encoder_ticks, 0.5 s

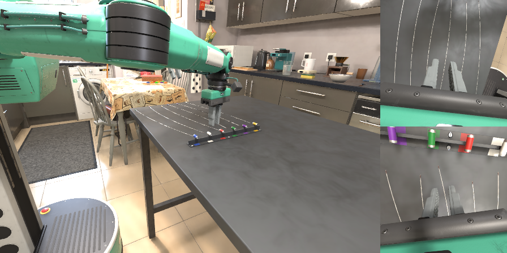R joints 87 40 -96 81 -91 82 108, 678 -267 879, -1 0 -100, -92 -39 1, 19. L joints 119 21 -123 98 124 -37 165, 612 -23 1017, 15 -49 -86, -96 -29 0, 20. Torso joints 600. Camera 340 -855 1124, 35 86 -37, 93 -37 2
3040,2505,955,2973,1016,2985,3281,19,3403,2291,647,3166,3459,1631,3923,20,600

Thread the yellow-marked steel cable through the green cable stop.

3035,2505,953,2973,1008,2977,3287,19,3403,2290,648,3164,3460,1629,3923,20,600
